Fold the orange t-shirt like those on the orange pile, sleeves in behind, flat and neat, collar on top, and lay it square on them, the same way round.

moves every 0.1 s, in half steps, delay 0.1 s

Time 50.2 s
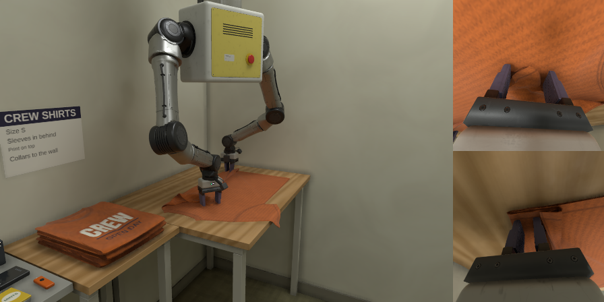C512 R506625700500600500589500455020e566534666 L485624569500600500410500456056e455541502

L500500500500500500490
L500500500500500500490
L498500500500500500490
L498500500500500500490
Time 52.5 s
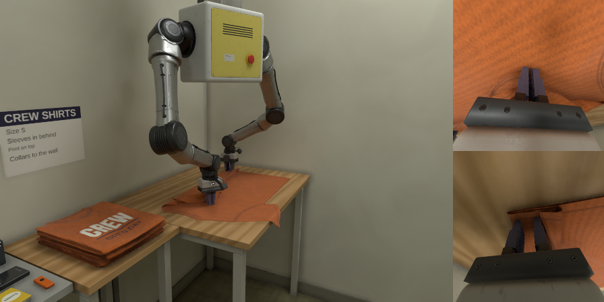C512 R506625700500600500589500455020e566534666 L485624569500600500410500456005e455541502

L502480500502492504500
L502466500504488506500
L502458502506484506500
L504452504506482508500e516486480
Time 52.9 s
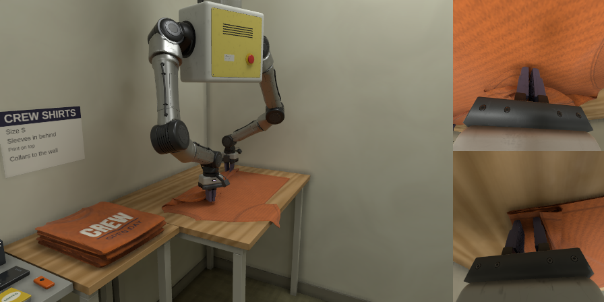C512 R506625700500600500589500455020e566534666 L485619569497600502413498450005e457539500

L502452504506482508500
L500452506506482508500
L500454504506480508500
L500454508508480510500
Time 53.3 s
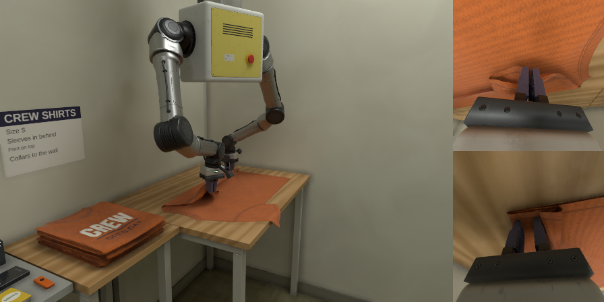C512 R506625700500600500589500455020e566534666 L486609570491599506421497439005e461536496

L498454508508482510500
L496454508506482508500
L494456508506480508500
L494456510506480508500
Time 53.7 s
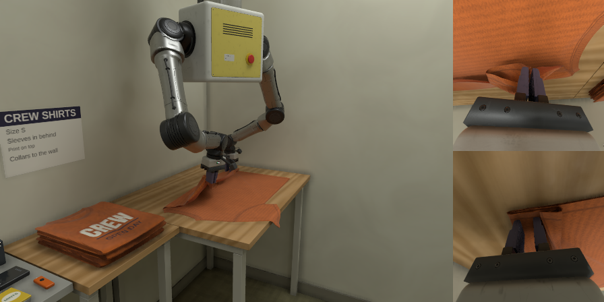C512 R506625700500600500589500455020e566534666 L485599572484598509430496428005e466533493

L492456510506482508500e518492496
L492464508506486506500
L494476506504490506500
L498488504
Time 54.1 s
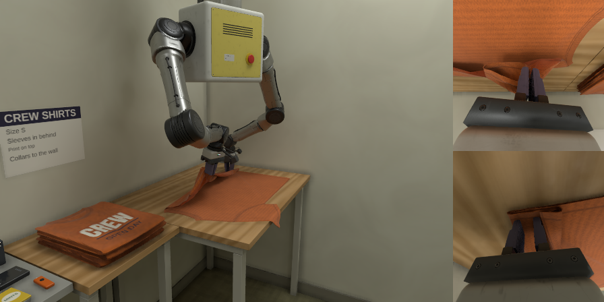C512 R506625700500600500589500455020e566534666 L484591574478597512439496421005e470531491

hold
hold
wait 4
L500500498500498500500
hold
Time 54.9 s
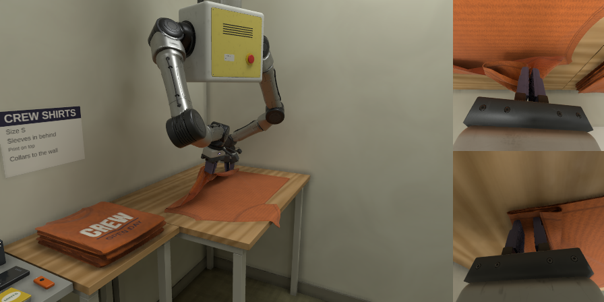C512 R506625700500600500589500455020e566534666 L484590574477597512440495420005e472531492

hold
hold
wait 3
L490494504500500498500
L480486508498498496500
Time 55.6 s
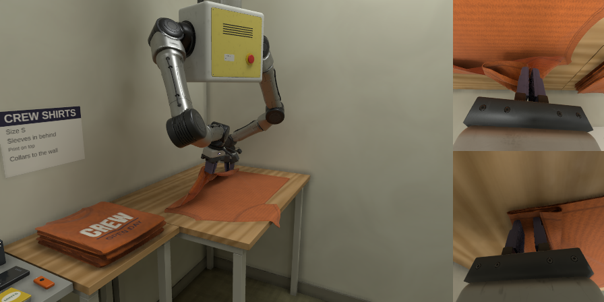C512 R506625700500600500589500455020e566534666 L484590574477597511441495419005e472531491

L464476513496498492500
L454472517496498490500
L444470521496498490500
L442472523494496488500
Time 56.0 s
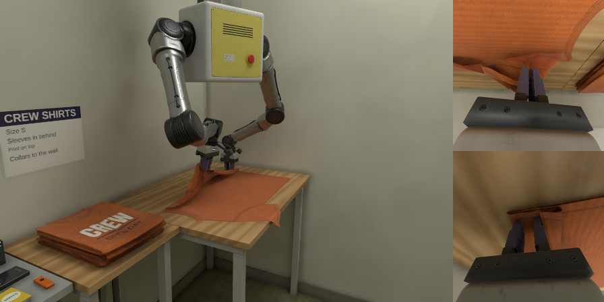C512 R506625700500600500589500455020e566534666 L478586576482598509441497419005e469532492

L440474523494496488500e471524527
L439476525494496488500
L439480525494496488500
L441484527494496488500
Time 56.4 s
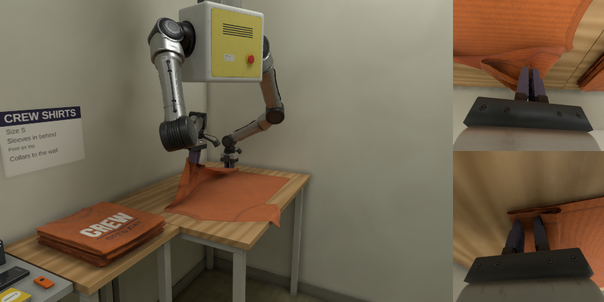C512 R506625700500600500589500455020e566534666 L465580581491599505443499418005e464537497

L439488525494498488500
L437490527494498488500
L437494527494496488500
L437496529492496488500
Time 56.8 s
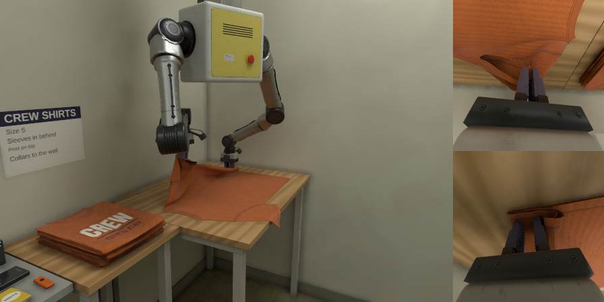C512 R506625700500600500589500455020e566534666 L452577587500600500444500417005e458542506

L435500529492496488500
L435504529494496488500
L437506527494496490500
L441508527494498490500
